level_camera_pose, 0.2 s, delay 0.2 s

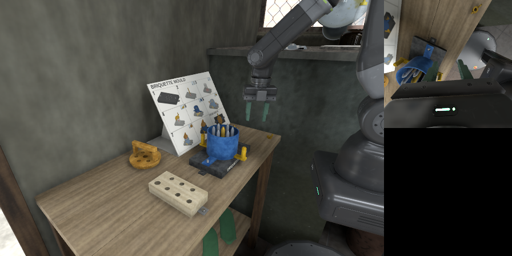R 242 272 708, -1 100 0, 99 1 -13, 49. Camera 418, 0 41 91, 100 0 0
R561568427499600500599501487049

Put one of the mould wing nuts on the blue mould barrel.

R578576444500600500598500518049
